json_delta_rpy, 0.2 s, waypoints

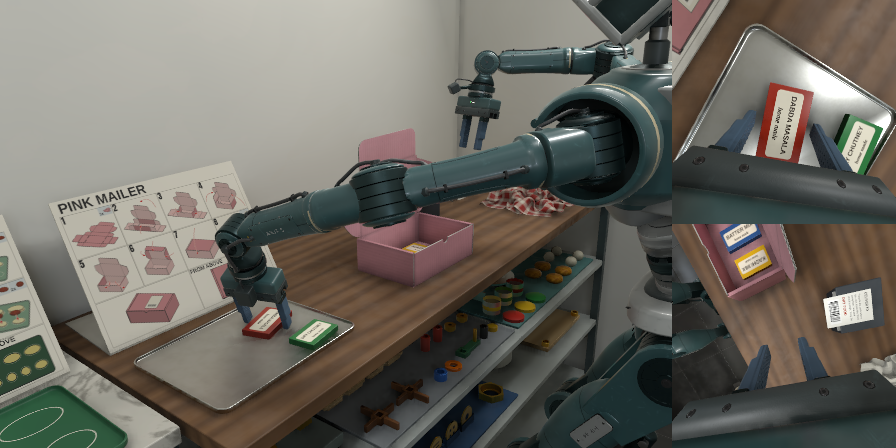R 518 -284 1020, 5 24 -97, 97 -23 0, 39. L 559 436 801, 10 -32 -94, -95 -32 1, 76. Base. Camera -240 1124 1340, 63 -71 -32, -76 -65 -4

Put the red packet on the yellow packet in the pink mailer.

{"right": {"position": {"x": -0.1, "y": 0.0, "z": 0.1}}, "left": {"position": {"x": -0.1, "y": 1.1, "z": 0.0}, "rotation": {"roll": 0.1, "pitch": 0.0, "yaw": 0.1}, "grip": 0.33}}
